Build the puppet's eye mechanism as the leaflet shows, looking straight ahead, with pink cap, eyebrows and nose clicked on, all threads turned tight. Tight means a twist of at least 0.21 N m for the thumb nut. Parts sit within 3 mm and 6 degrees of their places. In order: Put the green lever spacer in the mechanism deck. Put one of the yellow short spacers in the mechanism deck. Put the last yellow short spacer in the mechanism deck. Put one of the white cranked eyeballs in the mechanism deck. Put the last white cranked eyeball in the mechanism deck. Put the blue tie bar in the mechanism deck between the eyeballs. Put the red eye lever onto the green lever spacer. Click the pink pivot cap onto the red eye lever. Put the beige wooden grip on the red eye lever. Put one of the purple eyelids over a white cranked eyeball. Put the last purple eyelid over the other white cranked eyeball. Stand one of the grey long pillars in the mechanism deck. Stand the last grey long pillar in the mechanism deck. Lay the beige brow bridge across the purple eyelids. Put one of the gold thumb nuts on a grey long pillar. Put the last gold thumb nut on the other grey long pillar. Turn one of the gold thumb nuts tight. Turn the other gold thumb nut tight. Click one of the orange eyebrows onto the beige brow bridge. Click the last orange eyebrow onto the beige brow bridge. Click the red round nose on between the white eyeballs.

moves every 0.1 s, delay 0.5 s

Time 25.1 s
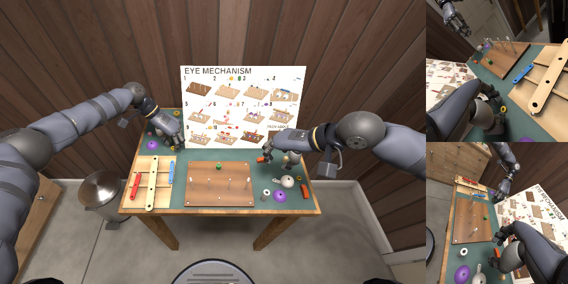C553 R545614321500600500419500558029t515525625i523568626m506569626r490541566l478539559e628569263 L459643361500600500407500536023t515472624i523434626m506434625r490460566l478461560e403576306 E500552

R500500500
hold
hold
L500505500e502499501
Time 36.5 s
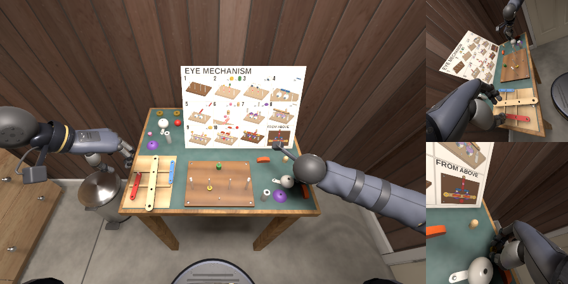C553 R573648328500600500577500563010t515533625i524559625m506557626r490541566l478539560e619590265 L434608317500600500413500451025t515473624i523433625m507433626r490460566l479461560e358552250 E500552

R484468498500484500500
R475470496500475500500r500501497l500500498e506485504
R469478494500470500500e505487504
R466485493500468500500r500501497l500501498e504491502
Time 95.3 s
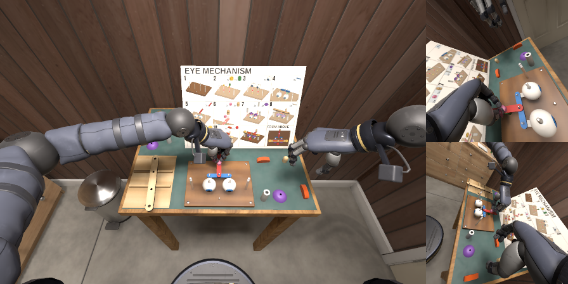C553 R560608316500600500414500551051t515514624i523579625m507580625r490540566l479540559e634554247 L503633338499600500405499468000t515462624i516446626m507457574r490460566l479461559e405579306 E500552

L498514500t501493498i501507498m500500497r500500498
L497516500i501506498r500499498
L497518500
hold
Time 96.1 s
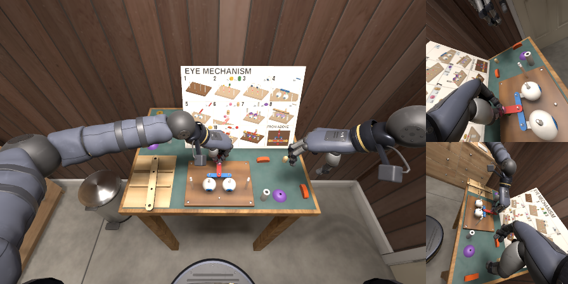C553 R560608316500600500414500551051t515514624i523579625m507580625r490540566l479540559e634554247 L504635339501600501405501468000t515461624i517451625m507457571r490460563l479460557e405580307 E500552

Rt500495501i499507501m499492497
Rt500487501i496516501m498475483
Rt500479500i494521499m499466464
Rt500480498i493518497m501476458
Rm501490469
hold
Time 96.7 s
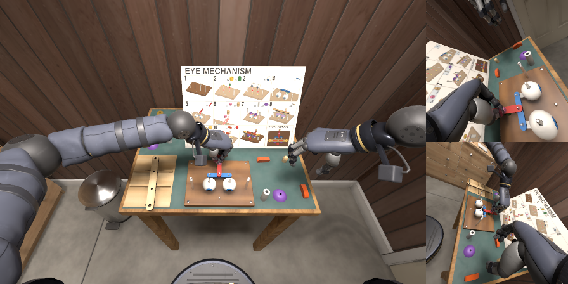C553 R560608316500600500414500551051t515513624i523580625m507579625r490540566l479540559e635554248 L504635339501600501405501468000t515462625i517452624m507457571r490459563l478460556e405580307 E500552

Rm500499495 Lt501493498i501503499
hold
Rm500500499
hold
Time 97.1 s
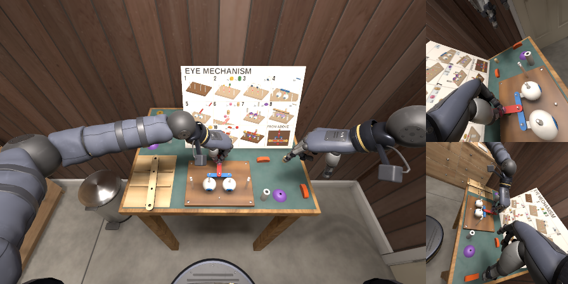C553 R560608316500600500414500551065t515493625i517601625m505545590r490540566l479540559e635554248 L504635339500600501405501468000t515462625i517452624m507457571r490459563l478460556e405580307 E500552

hold
R500501504i500498501 L497516499t500492498i500504499
R501501509t500508502i500485502 L497509499
R503502516t500511501i500483501 L496501499
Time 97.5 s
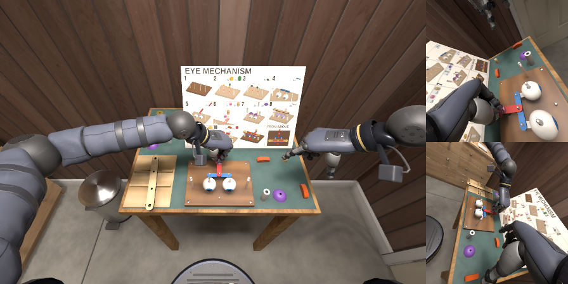C553 R560608316500600500414500551071t515488623i515605624m506543575r490540566l479540559e635554248 L504635339500600501405501468000t515462624i518452624m507457571r490459563l478460556e405580307 E500552

R504514525t500512501i500487500 L492492498499499501500
R504527531t500511500i500490500 L484484496
R504533532t500511500i500487500e492516525 L471481491500498500500t501492497i501508497m500500499
R505534531501500499500t500511500i500488500e491515524 L460482487500497500500t501490497i501509497r500500499
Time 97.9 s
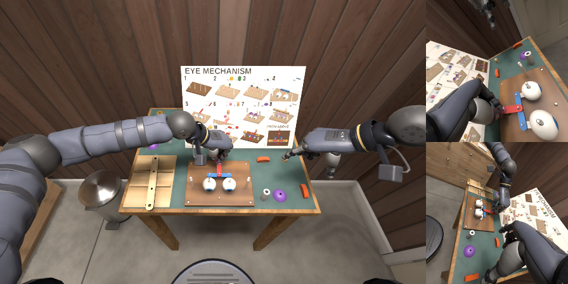C553 R560608317500600500414500551071t515488623i515604624m506544575r490540566l479540559e634555249 L504635339500600501405501468000t515462624i517451625m507457571r490459563l478460556e405580307 E500552

R505533532t500510500i500488500 L455483485500496499500t502489496i502510496m500500499
R504534532t500510500i500490500 L454485486500496500500t502488496i502511496m500500499r500500499l501500499
R504532529t500509500i500495500 L455486486499497500500t502487496i502512495m500499498r500500499
R504529525t500509500i500496500 L455485486499497500500t502486495i502513494r500499499l500499499
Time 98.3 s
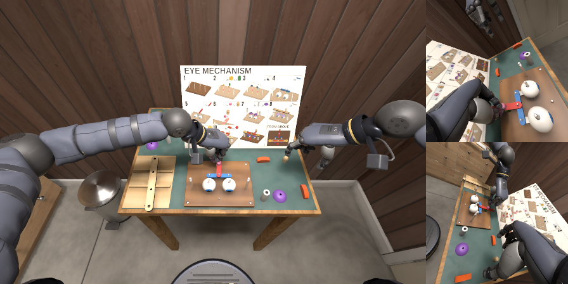C553 R561614325499600499414500551048t515502625i515587625m506544575r490540566l479540559e633559253 L500631337499600500406499467000t515461624i517450625m507457571r490459563l478460556e401578305 E500552

R503523516t500499500 L455485485500497500500t501494498i501505498m500500497r500500497l500499498
R501517507t501503499i501492499m500500499r500500499l500500499 L455485485500496500500t501496499i501503499m500500497r500499497
R501509501t500504500i500499500m501500500r499500500l500499500 L455485485499496500500t501497499i501503499m500500499r500500499
Rt500506500m501500500 L455485486499497500500m500500501
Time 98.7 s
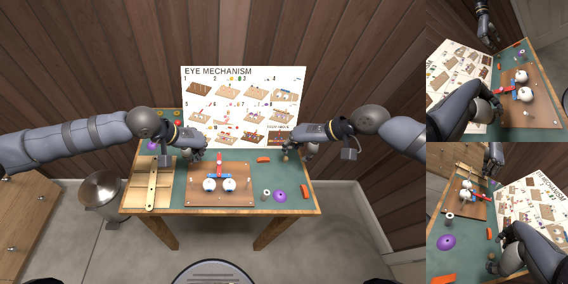C553 R564628339500600500414500551028t515515625i515571626m506544575r490540566l479540559e629567264 L482624331500600501407500462000t515460624i517450625m507457570r490459562l479460556e385573295 E500552

Rt500505500m500500501r500500501l500500501 L455485486500497500500l500500501
Rt500504499i500496499m499500500r500501500 L456486486500497500500r499500501
Rt500501500i499500500 L462488488500497501500m500500501
L471490491499498501500r500500501
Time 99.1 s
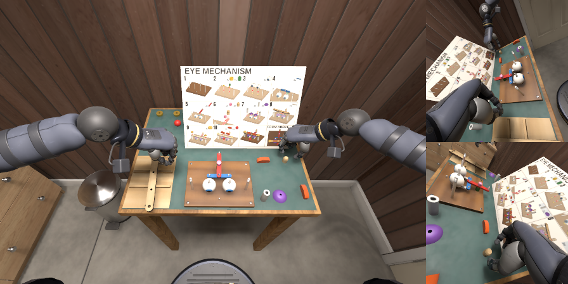C553 R565639346500600500414500551018t515521624i516565625m506543574r490540565l479540559e625573269 L460617325500600500410500457000t515460624i517449625m507456566r490458559l479460554e367563273 E500552

R500500501 L484495495499499500500i500503499
Ri500501500
hold
Li501503499
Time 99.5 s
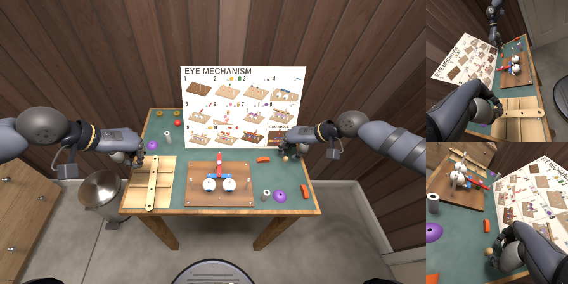C553 R565639346500600500414500551013t515527624i516566625m506543575r490540566l479539560e625573269 L443611320500600501412501453000t515460624i517449625m507456567r490459560l478460554e360557258 E500552

R500501499 L500500500
R500504499
R500509498
R500513499
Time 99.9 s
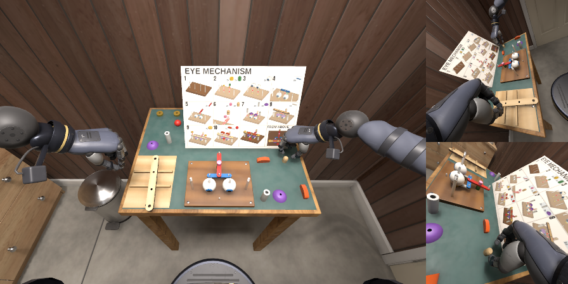C553 R565639347500600500414500551014t515526625i515566626m506543574r490541566l479539560e625573270 L435608317500600500413500451000t515460624i517449625m507456568r490459560l478460555e358553250 E500552

R500515500 Lt500497499
R500512500
R501508500
hold
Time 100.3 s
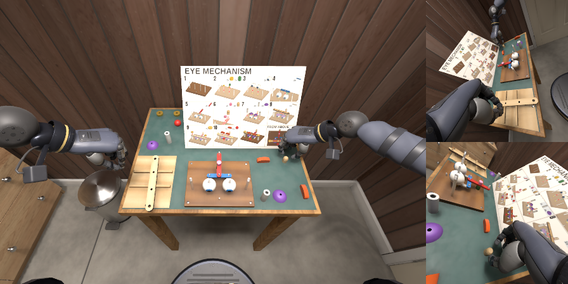C553 R565640347500600500414500551014t515526625i515566625m506543574r490541566l479539560e624573270 L435608317500600500413500451000t515460624i518449625m507456568r490459560l478460555e358553250 E500552

hold
hold
Rt500506500i500495500
hold
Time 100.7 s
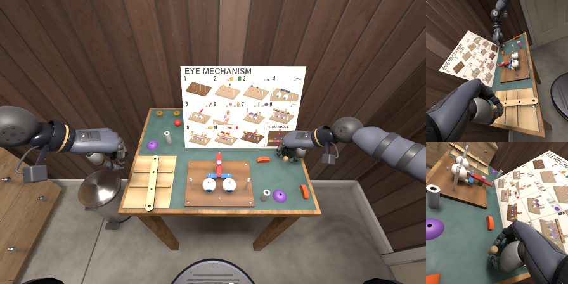C553 R565646346500600500414500551014t515526625i515566625m506543574r490541566l479539560e623575270 L435608317500600500413500451000t515460624i518449625m507456568r490459560l478460555e358553250 E500552

Rt500506500i500495500
Rt500505500i501494500
Rt500501500i500498500
Rt501505498i501494498m500500499l500500499
Rt501510497i501491497m500500497r500500497l500500497
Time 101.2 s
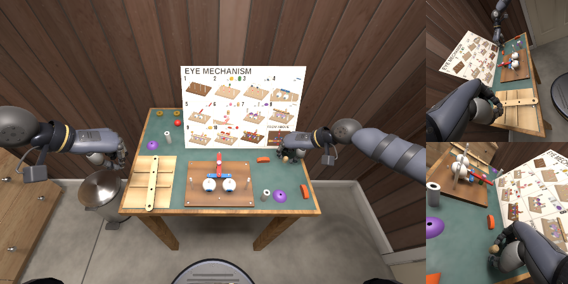C553 R565646346500600500414500551012t515527625i515566626m506543574r490541566l479539560e623576270 L435608317500600500413500451000t515460624i518449625m507456568r490459560l478460555e358553250 E500552

Rt501512496i502489496l501500497
R498496500m500500497r500500497
R494490500t501512496i502489496m500500497r500500497l501501498
R483485500m500500497l501500498
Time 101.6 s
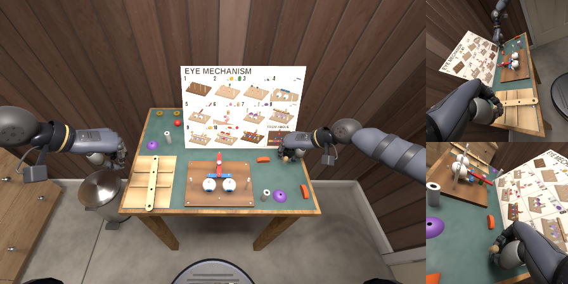C553 R565646346500600500414500551006t515532625i516561626m506543574r490541566l479539560e623576270 L435608317500600500413500451000t515460624i518449625m507456568r490459560l478460555e358553250 E500552

R468485500t501512497m500500497r500500497l500500498e495497512
R457487500m500500497r500500497l500500498e490500519
R453488500
R453489500m500500497r500501497l500501498
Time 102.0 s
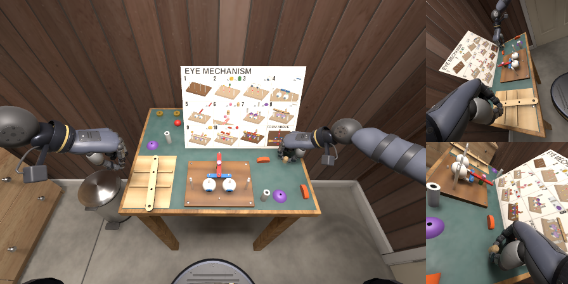C553 R565646346500600500414500551004t515533624i516560625m506544571r490540563l479539557e623576270 L435608317500600500413500451000t515460624i518449625m507456568r490459560l478460555e358553250 E500552

R453489500
R454489500t502512496m500500497l500501498
R454489500
R454489500m500501498r500501499l500501499
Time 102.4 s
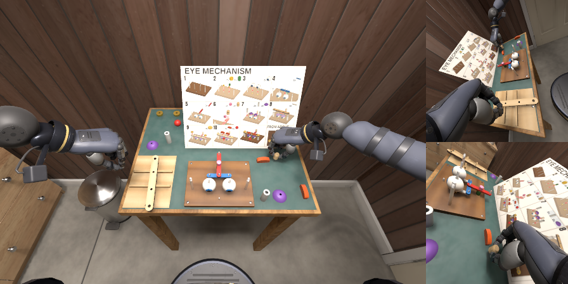C553 R553640347500600500414500551004t515533624i516560625m506544568r490540560l479540554e621575275 L435608317500600500413500451000t515460624i518449625m507456568r490459560l478460555e358553250 E500552

R453489500e473503525
R456490500
R460492500
R469497500
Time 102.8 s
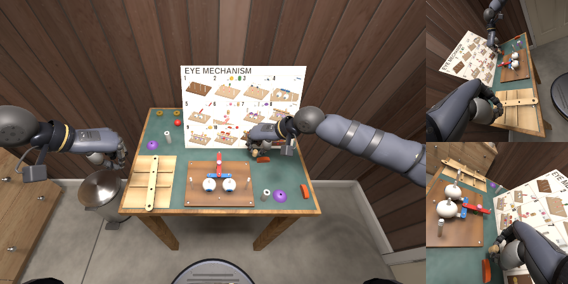C553 R530634347500600500414500551004t515533624i516560625m506544564r490541557l478541552e611578287 L435608317500600500413500451000t515460624i518449625m507456568r490459560l478460555e358553250 E500552

R481503500
R491506500
hold
hold
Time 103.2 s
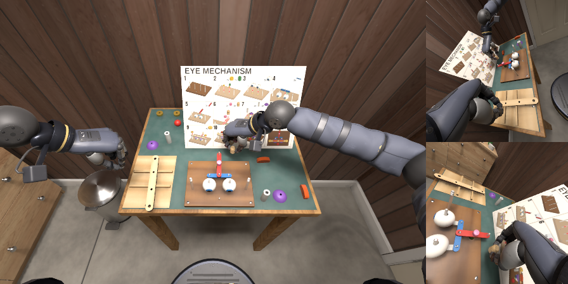C553 R513631347500600500414500551004t515533624i516560625m506545563r490542556l478542551e602580295 L435608317500600500413500451000t515460624i518449625m507456568r490459560l478460555e359553250 E500552

hold
R500500499
hold
R501501501
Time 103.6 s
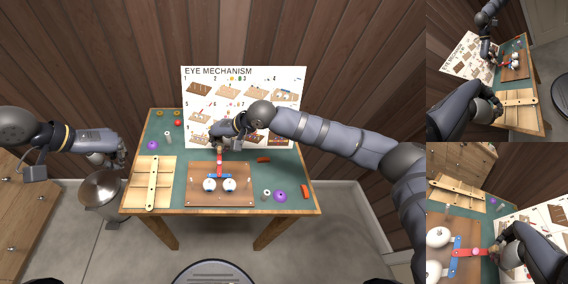C553 R503631347501600500414500551004t515533624i516560625m506545563r490542556l478542551e595582299 L435608317500600500413500451000t515460624i518449625m507456568r490459560l478460555e359553250 E500552

R501503501
R501505500
R500506500t503511497r499501499
R500506500
R500506500 Lt500498498
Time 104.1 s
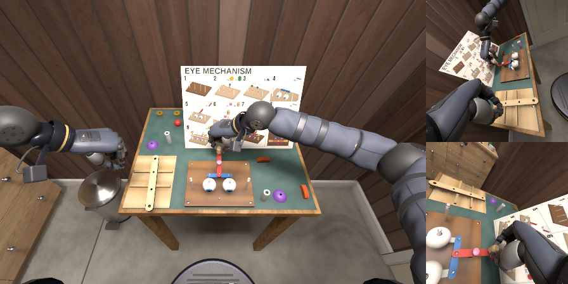C553 R503631347500600500414500551004t515533624i516560625m506545563r490542556l478542551e595582299 L435608317500600500413500451000t515460624i518449625m507456568r490459560l478460555e359553250 E500552

R501506500
R500505499
R500504499
R500503500
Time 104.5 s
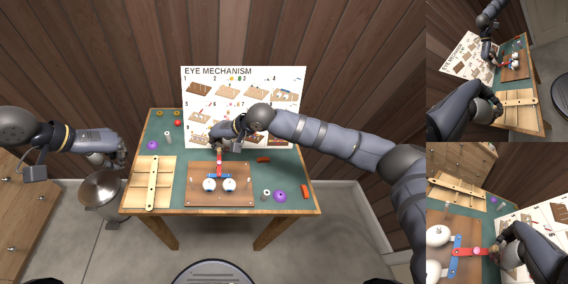C553 R503633348500600500414500551004t516533624i516560625m506545563r490542556l478542551e595583299 L435608317500600500413500451000t515460624i518449625m507456568r490459560l478460555e358553250 E500552

hold
hold
Rt501510497i501490497 L501498508500502500500
Rt500504499i500496499 L501499518500505500500t500502501i499497501m500500501r500500501l501501501
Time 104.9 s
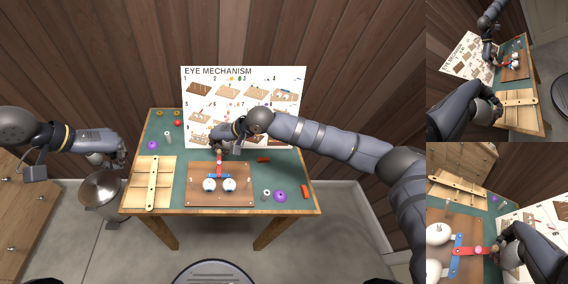C553 R503636347500600500414500551004t516533624i516560625m506545563r489543556l478542551e595584298 L435608317500600500413500451000t514461623i518449625m507456568r490459560l478460555e358553250 E500552

Rt500499500i500501500 L501510530500509500500t500514501i498483502m500500504r500500502l500500502
R500500500t500498500i500502500 L502523539500512500500t500524501i498473501m499500506r500499503l500500502e511514540
Rt500497500i500503500 L502530543500513500500t500522500i498475499r500499503l500500502
R500498500t501496500i500503500 L502529543501513501500r500500502l500500502
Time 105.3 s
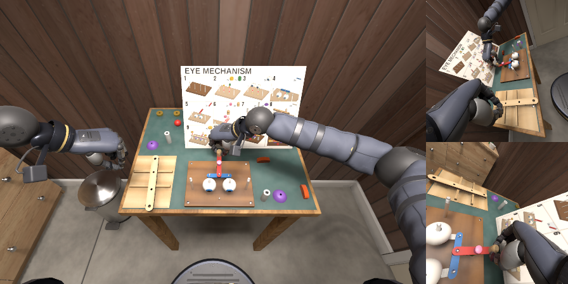C553 R503636348500600500414500551004t516533624i516560625m506545563r489543556l478542551e595584298 L435608318500600500413500451000t514461623i518449625m507456568r490459560l478460555e358553250 E500552

R501487500m500500501r500500501l500500501 L503530541500513501500m500500501
R503475499t500497500i500502500m500499505r500499504l501498503 L502529542500514500500r500501501l500500501
R513470493m500498507r501497505l501497504 L502530542501514500500t501500500
R524470486t499499500i499501500m500500505r500498506l500499504e525482490 L502529542501513500500r500501501
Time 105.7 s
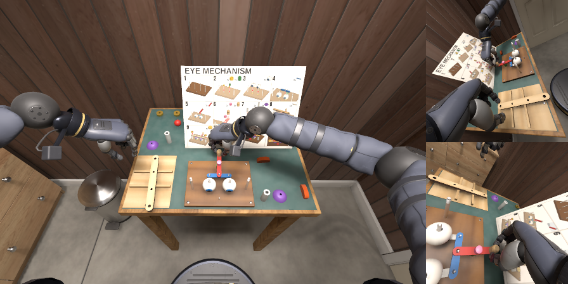C553 R503636347500600500414500551008t516531624i516563626m506545563r489543556l478542551e595584298 L436616334500600500406500467026t514482624i515425627m506456573r490458563l478460557e363559267 E500552

R534476481m500500502r500499503l500500503e533482482 L502527539501511501500r500501501l501501501
R540484478m500500502r500500502l500500503e535485475 L502525533501510501500i500501500
R542488477m500500502r500500502e537486469 L501521522501507501500
R542487477m500500502r500500502 L499516511
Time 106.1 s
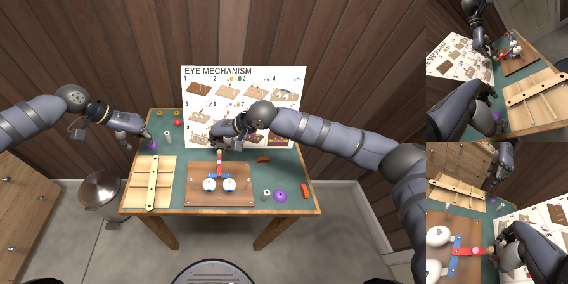C553 R504629347500600500414500551012t516528624i516566626m506544566r490542558l478541553e596582299 L437627350500600499401500484034t514487624i515420626m506456574r490459565l478460558e371566280 E500552

R541487477m500500502r500500502l501500502 L498509503
R540488476m500500502r500500502 L499503500500500500500
R541488477m500500502 L499500500
R542488477m500500502
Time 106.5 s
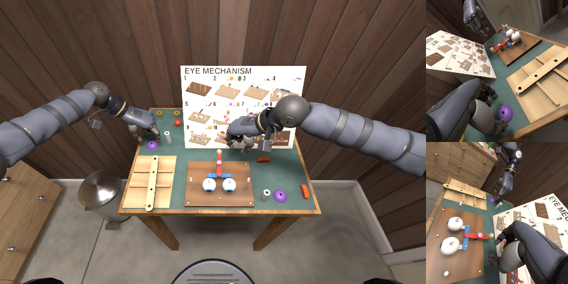C553 R521620337500600501414500551013t515527624i515567626m506543570r490540563l478540558e613573287 L438640366500600499400500502033t515486624i515420626m506456574r490460566l479461559e389575297 E500552

R542488478m500500502
R540488478
R534489481
R526492485
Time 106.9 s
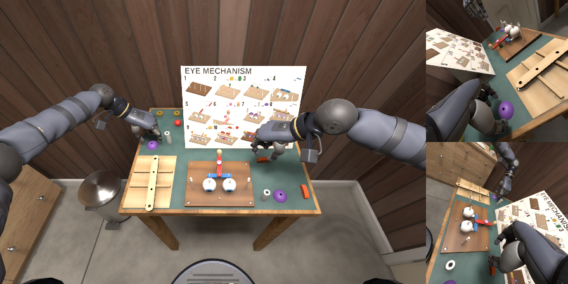C553 R537615328500600501414500551013t515527624i515567626m506543572r490540565l479539559e623568275 L438642367500600499400500502033t515486624i515420626m506456574r490460566l479461559e391576299 E500552

R514496492
hold
R500500501
hold
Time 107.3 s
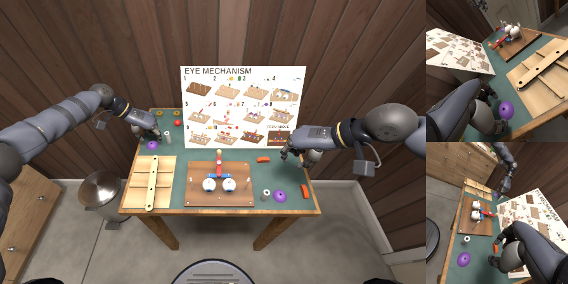C553 R556609318500600501414500551013t515527624i515567626m506543574r490540566l479539560e634556251 L438642367500600499400500502033t515486624i515420626m506456574r490460566l479461559e391576299 E500552

hold
R500500500 L500503499
L500506499
L500510499
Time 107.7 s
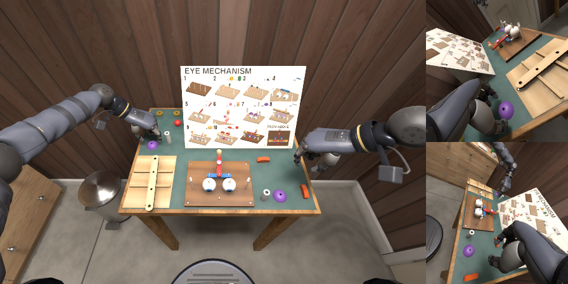C553 R560608316500600500414500551013t515527624i515567626m506543574r490540566l479539560e634554247 L438642367500600499400500502033t515486624i515420626m506456574r490460566l479461559e391576299 E500552

L500511500
L500510500
L500506500
hold
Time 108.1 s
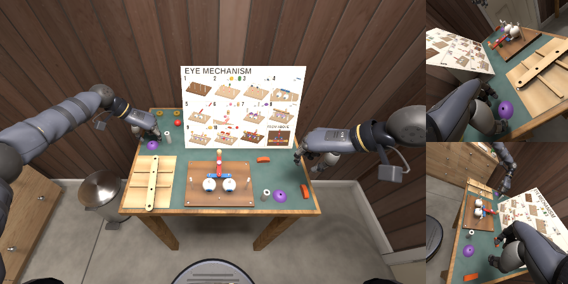C553 R560608316500600500414500551013t515527624i515567626m506543574r490540566l479539560e634554247 L437643367500600499400500502033t515486624i515420626m506456574r490460566l479461559e391576299 E500552

hold
hold
Lt500495501i500505500
hold
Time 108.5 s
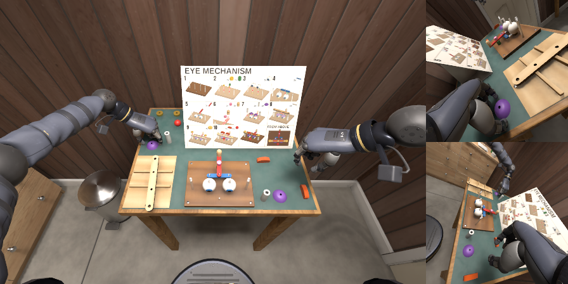C553 R560608316500600500414500551013t515527624i515567626m506543574r490540566l479539560e634554247 L437647367500600499400500502033t515486624i515420626m506456574r490460566l479461559e392578298 E500552

Li500506500
Lt500496500i500506500
Lt500495500i500506500
Li500506500
Lt500498500i500503500
Lt500497499i501504499m500500499r500500499l500500499
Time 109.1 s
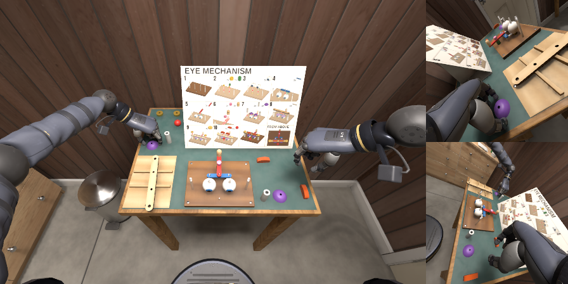C553 R560608316500600500414500551013t515527624i515567626m506543574r490540566l479539560e634554247 L437647367500600499400500502027t515482625i515424626m506456574r490460566l479461559e392579299 E500552

L497500500m500500498r500500498l500500498
L491500499t500495499i500505499m500500497
L484500499r500499498
L477500499
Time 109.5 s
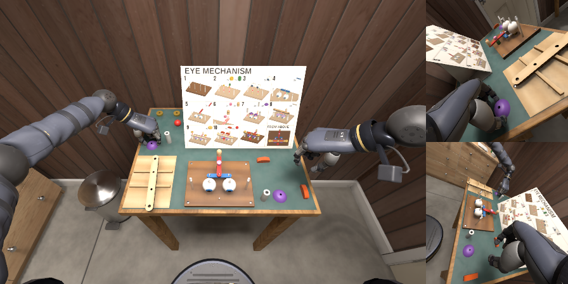C553 R560608316500600500414500551013t515527624i515567626m506543574r490540566l479539560e634554247 L437647367500600499400500502021t515479625i515429626m506456574r490460566l479461559e392579299 E500552

L478500499
L484500500e496496498
L492500500
hold
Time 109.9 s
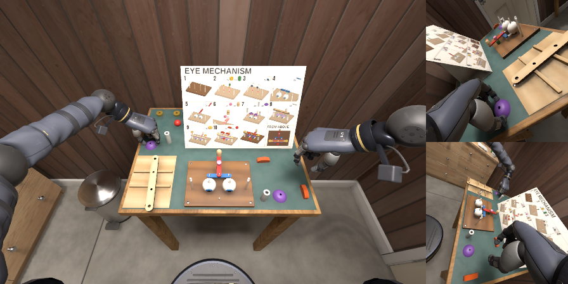C553 R560608316500600500414500551013t515527624i515567626m506543574r490540566l479539560e634554247 L435647366500600500400500502020t515479624i515430626m506456572r490460564l479461558e391579298 E500552

hold
L500501500
hold
hold
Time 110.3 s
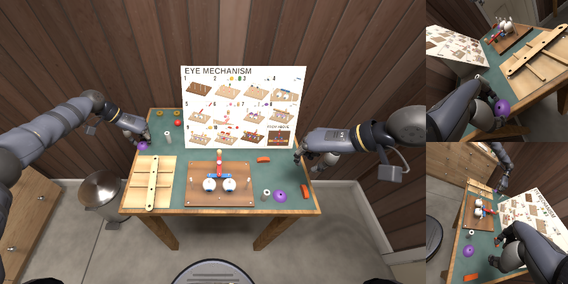C553 R560608316500600500414500551013t515527624i515567626m506543574r490540566l479539560e635554247 L428647366500600499400500502020t515478624i515430626m506456571r491459563l479461558e390578297 E500552

Lt500498500i500502500
Lt500501500i500501500
Lt500502500i500499500
Lt500503500i500497500
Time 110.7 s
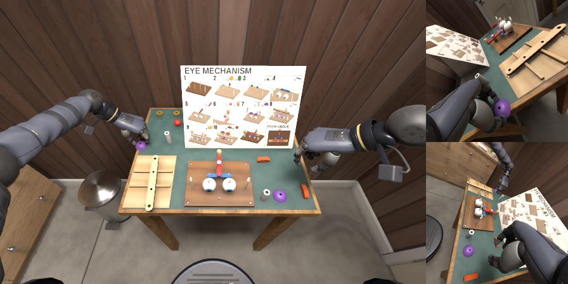C553 R560608316500600500414500551013t515527624i515567626m506543574r490540566l479539560e634554247 L427647366500600500400500502020t515478624i515431626m506456571r491459563l479461558e390577297 E500552

Lt500504500i500496500
Lt500507500i500491500m500500501r500500501l500500501
Lt500505500m500500502r500500502
Ll500500502
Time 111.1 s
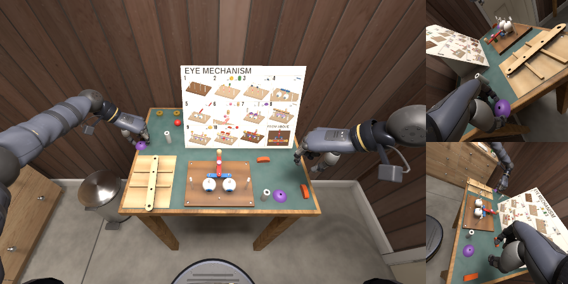C553 R560608316500600500414500551013t515527624i515567626m506543574r490540566l479539560e634554247 L427647366500600499400500502021t515479625i515430626m506456571r491459563l479461558e390577297 E500552

Lm500500502
Lr500501501
L499501500500500498500
L498502500500500494500
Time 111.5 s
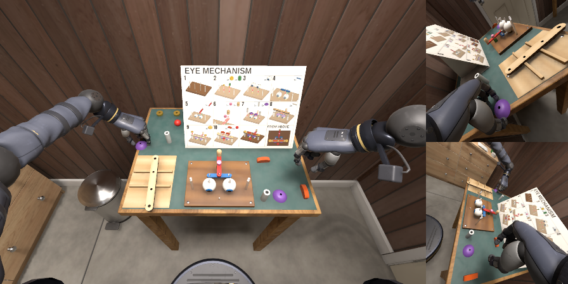C553 R560608316500600500414500551013t515527624i515567626m506543574r490540566l479539560e634554247 L427647366500600499400500502030t515485625i515423626m506456572r491459564l479461558e390577297 E500552

L497503499500500490500
L496504499500500489500
L496504499500500491500
hold
hold
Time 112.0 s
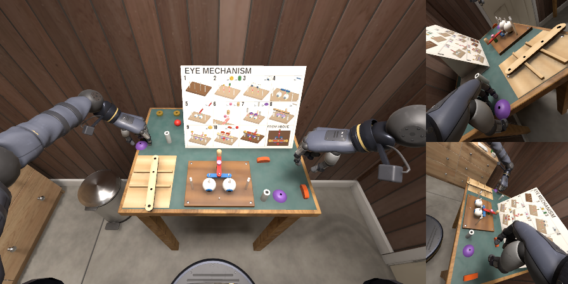C553 R560608316500600500414500551013t515527624i515567626m506543574r490540566l479539560e634554247 L427647366501600499400501502033t515486625i515420626m506456574r491460566l479461560e390578297 E500552

hold
hold
Lt500495500i500505500
hold
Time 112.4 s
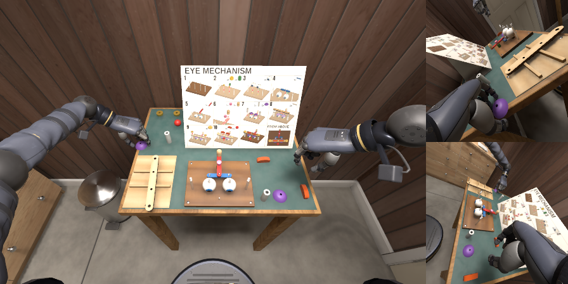C553 R560608316500600500414500551013t515527624i515567626m506543574r490540566l479539560e635554247 L426649366516599499401516502033t515486625i515420626m506456574r491460566l479461560e392581297 E500552

Lt500495500i500505500
Lt500496500i500507500
Lt500496500
Lt500496500i500507500
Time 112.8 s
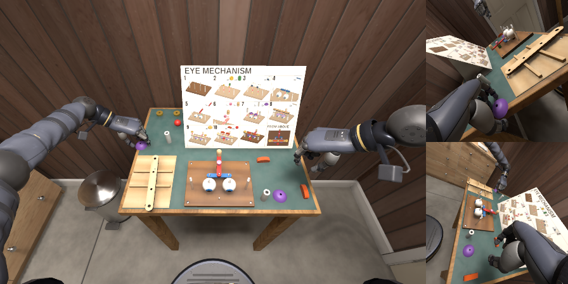C553 R560608316500600500414500551013t515527624i515567626m506543574r490540566l479539560e634554247 L426649366516599499401516502032t515486625i515421626m506456574r491460566l479461560e392581297 E500552

Lt500497499i501506499
Lt500495499i501507498m500500497r499500498l500500498
L500500500t500493499i501509498r500500497l501500497
L500498500m500500497r500500497
